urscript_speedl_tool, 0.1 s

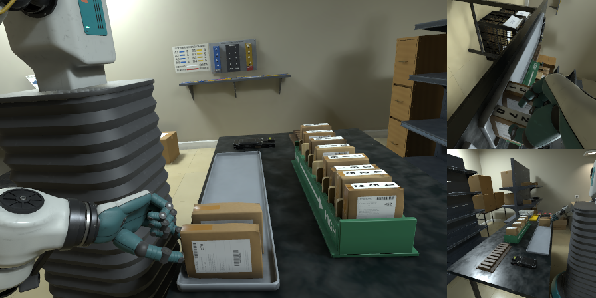R -98 282 385, 85 53 -6, 7 0 100, 18, tips 15 23 124, 15 71 125, 7 43 74, -10 40 66, -22 39 59. Base. Camera 1093, -3 31 95, 100 9 0

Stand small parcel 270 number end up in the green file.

speedl(in_tool([0.002, 0.001, 0.045, -0.02, -0.02, -0.05]), a=5)
rq_move(216)
set_thumb([-0.003, 0.049, -0.007])
set_index([-0.001, -0.039, -0.003])
set_middle([0.000, 0.000, 0.000])
set_ring([0.000, 0.000, 0.000])
set_little([0.000, 0.000, 0.000])
set_base([0.000, 0.000, 0.00])
